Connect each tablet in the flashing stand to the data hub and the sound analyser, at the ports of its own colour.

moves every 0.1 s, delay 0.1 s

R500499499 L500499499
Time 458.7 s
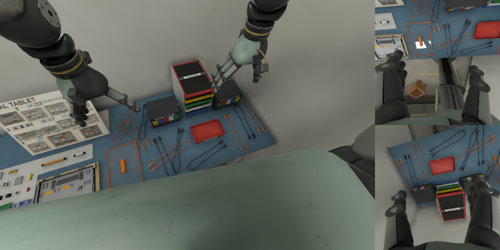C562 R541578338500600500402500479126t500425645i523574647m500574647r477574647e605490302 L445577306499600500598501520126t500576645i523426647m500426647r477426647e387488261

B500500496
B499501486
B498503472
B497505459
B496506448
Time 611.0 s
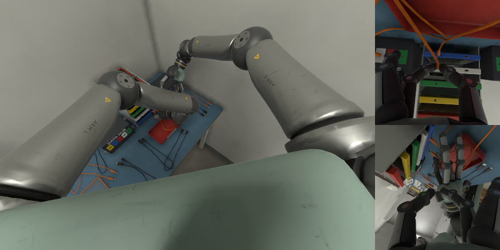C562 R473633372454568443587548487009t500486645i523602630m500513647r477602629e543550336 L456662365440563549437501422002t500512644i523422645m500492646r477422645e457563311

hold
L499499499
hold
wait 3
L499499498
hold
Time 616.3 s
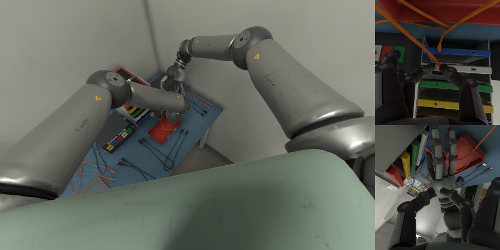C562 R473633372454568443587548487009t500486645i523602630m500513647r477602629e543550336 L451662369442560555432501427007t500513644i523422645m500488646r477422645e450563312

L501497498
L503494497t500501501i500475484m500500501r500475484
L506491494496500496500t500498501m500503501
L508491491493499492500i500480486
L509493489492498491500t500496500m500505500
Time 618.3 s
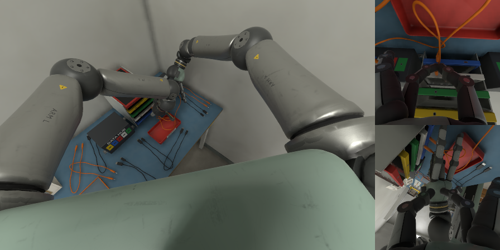C562 R473633372454568443587548487009t500486645i523602630m500513647r477602629e541550337 L453662366458583537434500425000t500508645i523414641m500497646r477413641e433556314

Li500506503r500506503
L489500505i500506503r500506503
L496500501e505500500
L502499497r500504502e510499501
L503498497e508500501
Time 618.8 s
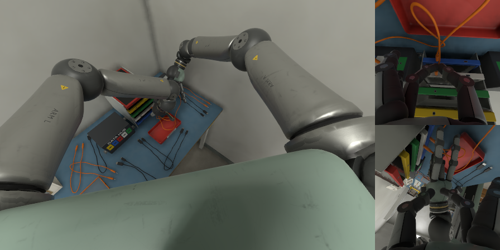C562 R473633372454568443587548487009t500486645i523602630m500513647r477602629e542551337 L454663366457582537434500424000t500508645i523421645m500497646r477420644e434556314

hold
hold
hold
L499499499m500524486
L500499498t500489495i500494497m500517491r500493497
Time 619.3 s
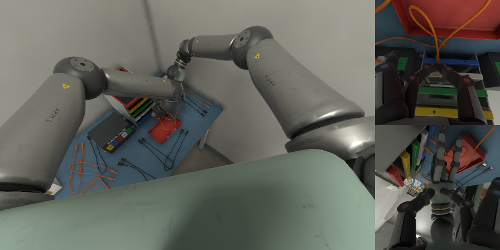C562 R473632372454568443587548487009t500486645i523602630m500513647r477602629e543549337 L455662365457582537435500424000t500508644i523422645m500496646r477422645e437555314

R500499499 L501498498t500499498i500486492m500503497r500483490
R501498498 L502496497t500505500i500482490m500493500r500482489
R506494496500503497500 L502493497501500500500t500506500i500481487m500491500r500486490
R513489495499508494500 L502491497502500501500m500493501r500488491
R520483494499512490500 L503488496502500503500i500492494
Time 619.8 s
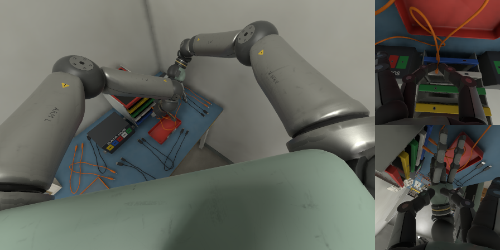C562 R475631372454569445588545484009t500486645i523602630m500513647r477602629e545547337 L456660364456581538435501424004t500512644i523403634m500490646r477404635e437554313

R526480492498516488500 L504486496503500504500
R530476492498518487500 L504484496503500504500
R531476491498519487500e535469495 L503483496503500504500e512489501
R530476491498520487500e537478494 L503483496504500504500e516484501
R530476490498520488500e537483492 L503484496504500504500i500498498e515487501
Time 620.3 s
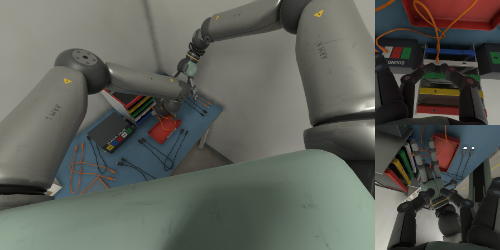C562 R489620369455578457585525454009t500486645i523602630m500513647r477602629e562526336 L458652363451576543435500424009t500514645i523399631m500488647r477398629e441551314

R529476491498520488500e536488491 L503484496503500504500e515487500
R529475491498521489500 L502483496503500504500
R530476491498522490500 L500482495503501503500e511486500
R530477491498522490500 L497481494503502503500e502486499
R530477490498523491500 L491477492502505502500e489484500
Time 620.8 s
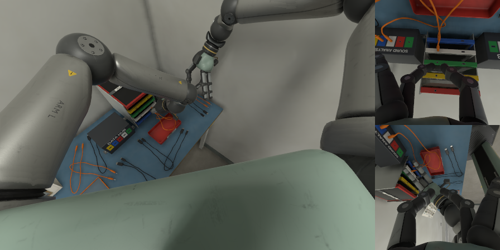C562 R506608365457586473563507423009t500486645i523602630m500513647r477602629e585518330 L458643361447570548434500425009t500514645i523399631m500488647r477398629e448543314

R532478490498525491500 L483474490501509501500e476476499
R535479490498527491500 L473469487500513500500e460464495
R536480489499529491500 L466465484499516500500
R536481489499529493500 L462463483500517499500
R537481489499529494500 L461462482500518499500
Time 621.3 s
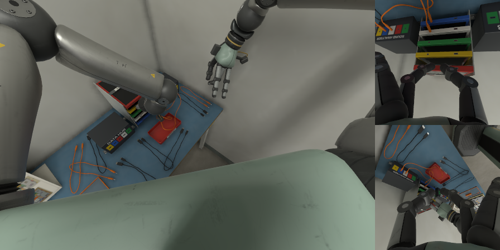C562 R526596361463592492517498401009t500486645i523602630m500513647r477602629e605513317 L446627355458569559418500442009t500514645i523399631m500488647r477398629e431526312

R536483490500528495500 L463464482500518500500
R535483490500528496500 L463465483500517500500e425474451
R532485491500526498500 L466469485501515500500
R529486492501524499500 L468470486501514501500
R525487492501521499500 L472473487501513501500e432512428
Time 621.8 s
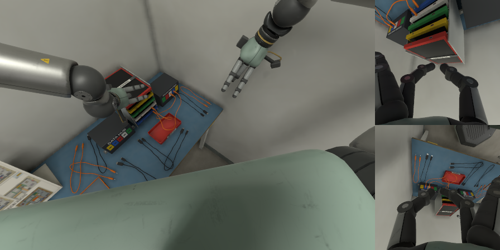C562 R546588358469595510465498406009t500486645i523602630m500513647r477602629e623515303 L428609347479568570404501471009t500514645i523399631m500488647r477398629e391510288

R524487493501519499500e513504483 L475476488502512501500e437530426
R519490494501515500500e509502487 L479481490502509501500e454536438
R513493496501511500500 L484486493501507500500e473528456
R508497498500507500500 L491492496501504500500e486517473
R504499500 L497497499
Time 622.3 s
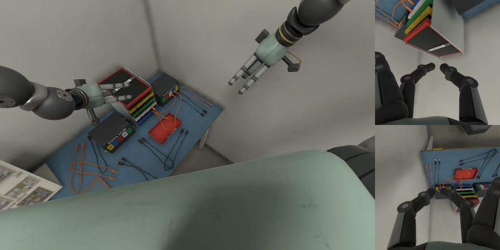C562 R557583356474594520439500421009t500486645i523602630m500513647r477602629e632519294 L418598342492567574401501488009t500514645i523399631m500488647r477398629e364522254

L500499500
hold
hold
Lt500503501m500497501
Lt500518506m500482505
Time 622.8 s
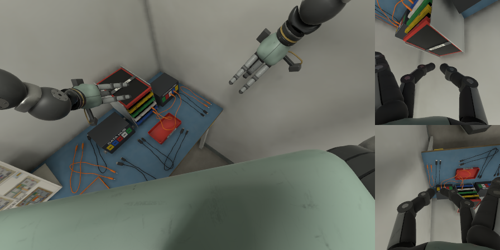C562 R557583356474594520438500421009t500486645i523602630m500513647r477602629e631519293 L417598342492566574401501489009t500514645i523399631m500488647r477398629e362524250

R500499498 Lt500538506m500460505
Lt500554501m500447500
Lt500545497m500454495
Lt500531494
Lt500517494
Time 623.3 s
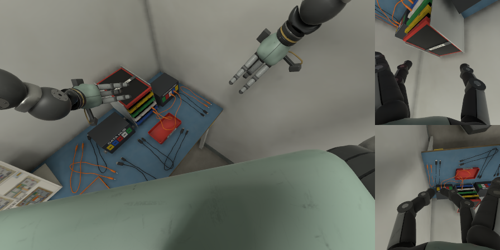C562 R557583356474594520439500421009t500486645i523602630m500513647r477602629e632519293 L417598342492566574401501489112t500564649i523399631m500433649r477398629e362524250

Lt500509497
Lt500505498
B496499504
B486495515
B473489531
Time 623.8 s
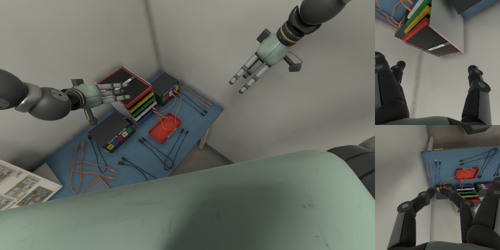C562 R557583355474594520439500421009t500486645i523602630m500513647r477602629e632519292 L417598342492566574401501489126t500575645i523399631m500426646r477398629e362524251

R502497493501500500500 B461483544
B451479554
B448478557
B449478556
B456481549
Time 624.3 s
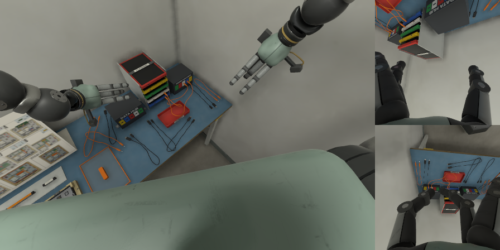C562 R557582355474594521439501421009t500486645i523602630m500513647r477602629e632520293 L417597342492566575401501489126t500576645i523399631m500426646r477398629e361524257

B467486539
B480491525
hold
hold
hold
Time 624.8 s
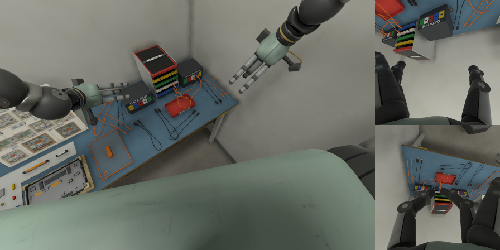C562 R557583357474594521439500421009t500486645i523602630m500513647r477602629e630519295 L417597343492566575401501489126t500576645i523399631m500426646r477398629e362524251

hold
hold
hold
hold
hold
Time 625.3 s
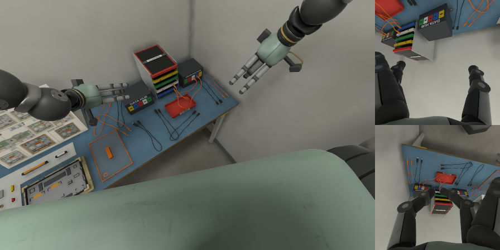C562 R557583356474594521439500421009t500486645i523602630m500513647r477602629e632519293 L417598342492566575401501489126t500576645i523399631m500426646r477398629e362524250

hold
hold
Rt500498500m500502500 L507503498498499499500t500497500i500498498m500503500e504498512
Rt500495500m500505500 L516506496495498497500t500494500m500506500e509496524
Rt500491500m500508500 L526510497491497495500t500491500m500509500
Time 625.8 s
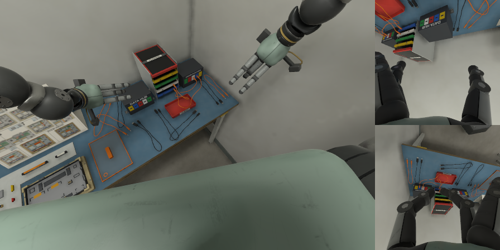C562 R557583356474594520439500421010t500485645i523602630m500513647r477602629e632519293 L419599342492568573401502488126t500574645i523399631m500428647r477398629e363524252

Rt500489500m500511500 L534514498488496494500t500490500i500498498m500510500
L543518498485495493500t500490500m500511500
L548522497483493492500t500491500m500511500
L549522497483492492500t500493500m500511500e543491550
L551523496482492492500t500494500m500511500e544497546
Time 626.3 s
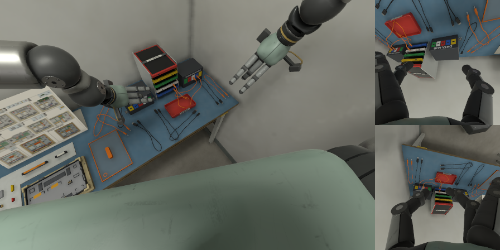C562 R557583356474594520438500421033t500474645i523602630m500525647r477602629e631519293 L440609341496585552403510476099t500560645i523400631m500444647r477398629e378516277

L550523495482492492500t500494500m500512499e542505540
L550523495482492493500t500493499m500512494e541510536
L548523496482492494500t500492499m500512490
L547524497482492495500t500492499m500511486
L540527498485492496500t500491497m500510489
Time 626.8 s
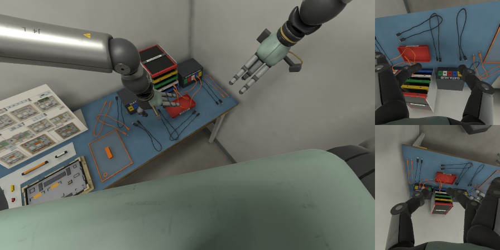C562 R557583356474594520438500421034t500474645i523602630m500525647r477602629e631519293 L468623339501598520410510457071t500551645i523400631m500463640r477398629e402519300

L534531498487494496500t500491494m500510493
L523535498491496497500t500490491m500510497
L513536498496498499500t500490488m500510499e518524510
L506538499499499500500t500490489m500511500e516523508
L503539500t500490492m500507500e512525506
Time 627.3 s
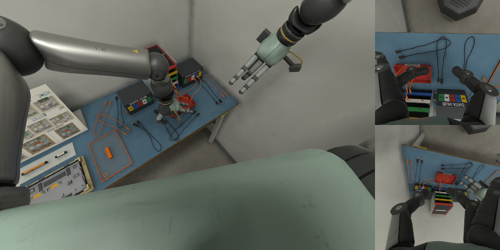C562 R557583355474594520439500421034t500474645i523602630m500525647r477602629e631519292 L482641338504600503415505448041t500536635i523400631m500477630r477398629e418533310

L501540499t500492496m500505500
L501540500t500493499m500504500
L501539500t500494500
L501539500t500493501
L501537500t500494500e510526500
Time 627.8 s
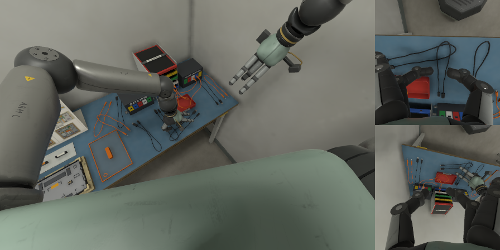C562 R557583355474594520439500421034t500474645i523602630m500525647r477602629e631519293 L483664339504600502415505448023t500526629i523400631m500485631r477398629e423548312

L501533499t500495500e512521500
L500523500t500495500
L500515500t500495500
L500508498t500500499m500501500
Lt500498498i500499499m500505498r500501501
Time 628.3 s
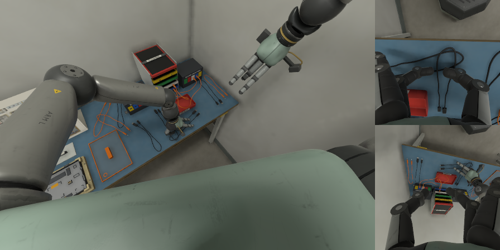C562 R557583355474594520439500421034t500474645i523602630m500525647r477602629e631519293 L484678340504600503415505448015t500519629i523400631m500486631r477398629e428559312

L499499499t500499500i500498498m500501500r500500499
Lt500498500m500502499
Lt500498501i500496496m500498501
L499501498500498500500m500498501r500496496
L499503498500496500500r500496496
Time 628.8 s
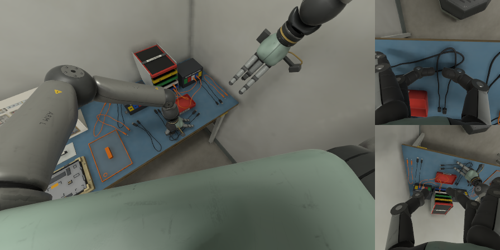C562 R557583355474594520439500421034t500474645i523602630m500525647r477602629e631519293 L484678340504600503415505448012t500517629i523400632m500488630r477401632e428559312

L499504499500495500500t500499500r500496496
L499503500500495500500r500496496
L500503499500496500500r500496496
L500504499500496500500r500496496
L500504499500496499500
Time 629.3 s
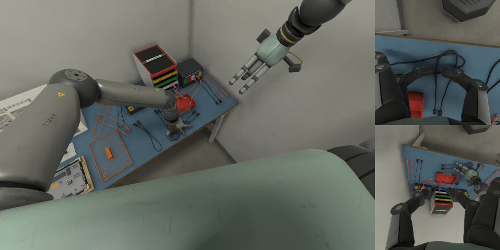C562 R557583355474594520439500421034t500474645i523602630m500525647r477602629e631519293 L484681340504600503420505440012t500516629i523400632m500486631r477401632e429562312

L500504499500496499500
L499503499
L499503499501499500500r500496496
L499504499
L499504499
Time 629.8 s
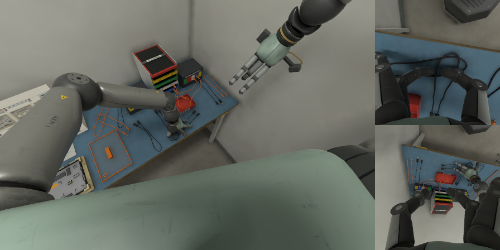C562 R557583355474594520439500421034t500474645i523602630m500525647r477602629e631519293 L484683340504600504423506437012t500516629i523400632m500486631r477401633e429564311

L500504498r500496496
L500504498
L499504499
L499503499r500496496
L499499499
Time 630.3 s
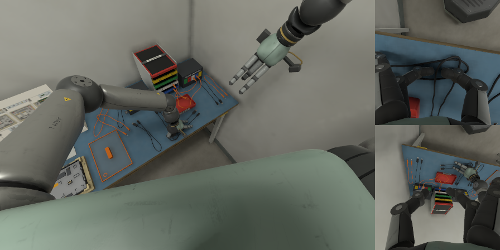C562 R557583355474594520439500421034t500474645i523602630m500525647r477602629e631519293 L484685340504600503423506437012t500516628i523400632m500486631r477402633e429566311

hold
hold
Lr500496496
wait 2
L499499499500500500500t500498501i500497497m500503500r500495496
Lt500495500m500505500
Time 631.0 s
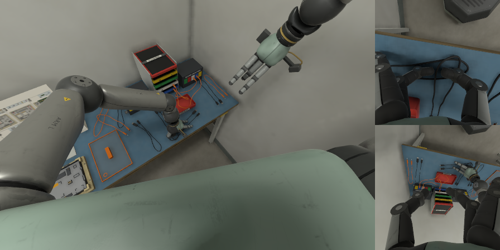C562 R557583355474594520439500421034t500474645i523602630m500525647r477602629e631519293 L484685340504600504423506437012t500516629i523400632m500486631r477402633e429566311

Lm500505500
Lt500495500m500505500
Lt500496500m500505500
L500500499t500496500m500505500
Lt500496500m500506500
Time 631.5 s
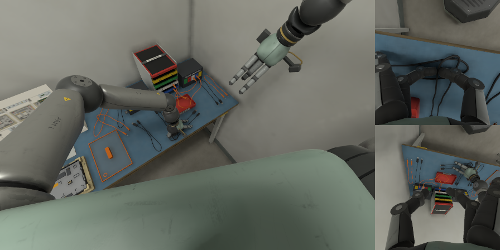C562 R557583355474594520439500421034t500474645i523602630m500525647r477602629e631519293 L484685340504600503423505437001t500511629i523401632m500492631r477398630e429566311

L500501499t500495499m500506499
Lt500499499m500503498
L500501499t500497497i500498498m500506496r500500499
Lt500495496i500501501m500509494r500503503
L499500498t500494496i500504503m500510494r500507505
Li500506504r500507506
Li500506505r500506505
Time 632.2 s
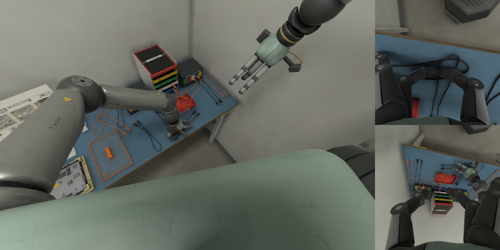C562 R557583356474594520439500421034t500474645i523602630m500525647r477602629e631519293 L484685340504600503423505437000t500510629i523403634m500495631r477402633e429566311

Li500507504r500507504
Li500507504
Li500507504
Li500507504
Li500507504
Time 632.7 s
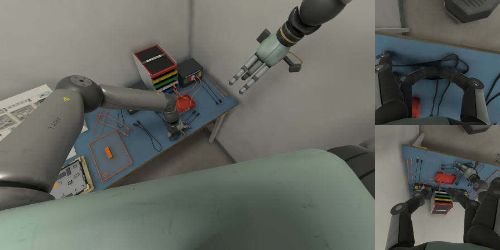C562 R557583355474594520439500421034t500474645i523602630m500525647r477602629e631519293 L484685340505600504423506437000t500510629i523411639m500495631r477411640e429566311

L498500498i500507504
L498495498i500507504
L498491498i500507504
L499488499i500506503
L500485499
L500478499
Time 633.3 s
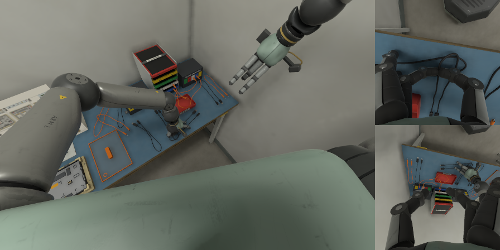C562 R557583355474594520439500421034t500474645i523602630m500525647r477602629e631519293 L484682340505600504423506437000t500510629i523419644m500495630r477416643e428564311

L499471499i500502501
L499465499e495476503
L498460499
L498457500501501501500
L496455500501501502500
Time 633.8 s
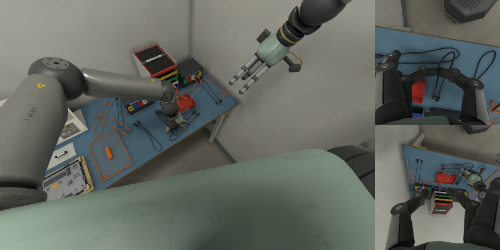C562 R557583355474594520439500421034t500474645i523602630m500525647r477602629e631519293 L484665340504600504423506437000t500510629i523422645m500496630r477416643e424553312

L494453501502501503500e496469499
L492452502502501504500e496465498
L492451502502502504500e498465497
L492450501503502504500e496465495
L491451501503502504500e498467494
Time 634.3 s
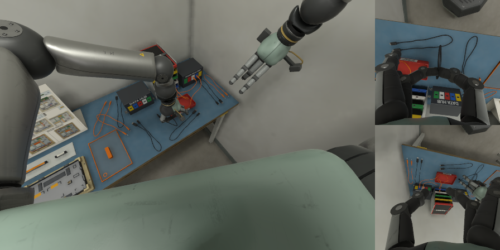C562 R557583355474594520439500421034t500474645i523602630m500525647r477602629e631519293 L481639341499600508421504439000t500510629i523422645m500496630r477416643e420535311

L491450502503502504500e502459491
L491450502502502504500e504454488
L490452503502502504500e506453485
L482459505502501504500e500461484
R498500499500501500500 L473467509502501503500e490473484
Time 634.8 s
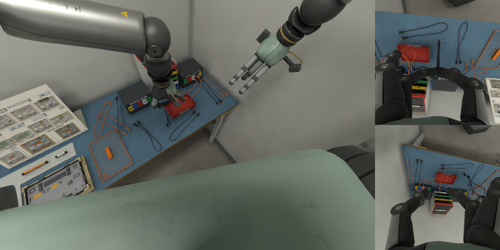C562 R557583355474594520439500421034t500474645i523602630m500525647r477602629e631519293 L476613343492599513418501442000t500510629i523422645m500496630r477416643e420512305

R495503500498504502500 L464482513
R488508501495509505500 L462494514
R477519504490520511500 L474499510
R469530507484529516500 L488500504
R467534508481532517500 L498500500501500501500
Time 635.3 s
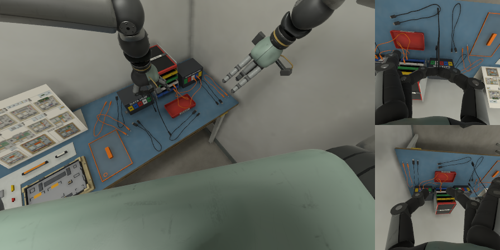C562 R552588357469594517427488433034t500474645i523602630m500525647r477602629e630520296 L460604349490598514418500443000t500510629i523422645m500496630r477416643e412505299

R466534507479533517500e489510521
R464534507477533516500 L500499498
R462535507475533515500
R462535507473532514500
R463534508472530513500
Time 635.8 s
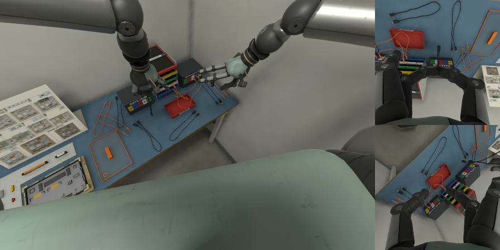C562 R532607361449586504414449500034t500473645i523602630m500525647r477602629e623527308 L459604349489598515418500443000t500510629i523422645m500496630r477416643e411505298

R463535508471529512500
R463535508470529511500e477528525
R464535507468528510500
R463535507466526509500
R461535507466523507500
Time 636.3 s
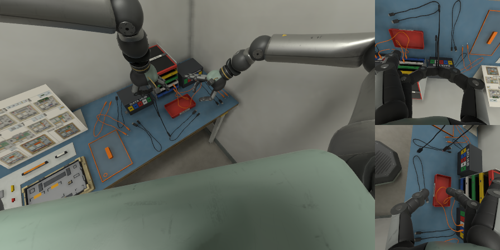C562 R512626365432572490444456570034t500473645i523602630m500525647r477602629e612542321 L460604349489598515418500443000t500510629i523422645m500496630r477416643e412505298

R460532505469520506500
R461527501476515504500
R462521497485510502500
R462515493492506501500e473519509
R462513491e473515508
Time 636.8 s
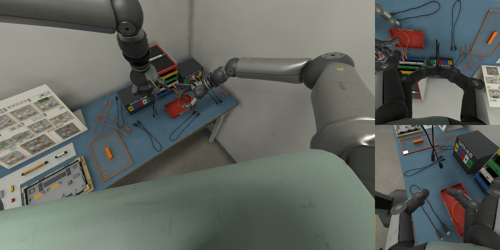C562 R491642367421559480474497596034t500473645i523602630m500525647r477602629e595562328 L460604349489598515418500443000t500510629i523422645m500496630r477416643e412505298

R465511491500501501500e474512508
R469509492e478510505
R478506494500500500500e482509503
R486503496 L500499499
R493501498
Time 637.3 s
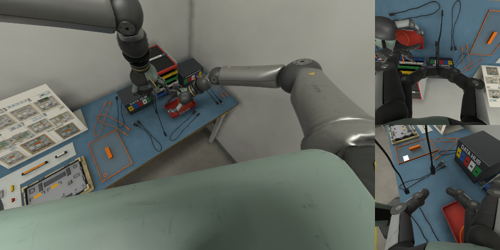C562 R474648363420557480476500597034t500473645i523602630m500525647r477602629e584568332 L460604349489598515418500443000t500510629i523422645m500496630r477416643e412505298

hold
hold
hold
hold
hold
